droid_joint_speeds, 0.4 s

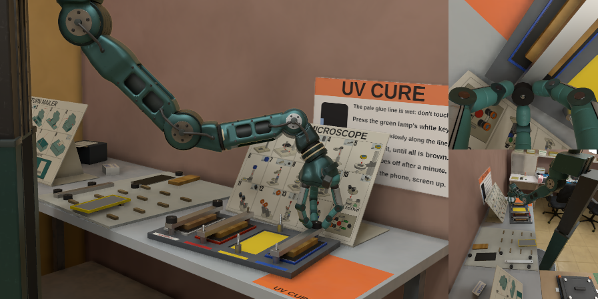R joints 10 38 64 -17 -67 -153, 629 -130 61, -1 0 -100, -81 58 1, 27, tips 0 -22 153, 19 11 152, -19 11 152. Torso joints 682. Base. Camera 237 -1385 467, 13 98 -18, 99 -13 2

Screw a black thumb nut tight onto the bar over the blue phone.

[-0.06, 0.04, -0.08, -0.31, -0.11, 0.49, 0.95, 0.000, 0.037, -0.019, -0.050, -0.028, -0.032, 0.053, -0.031, -0.030, 0.000, 0.000, 0.000, 0.000]
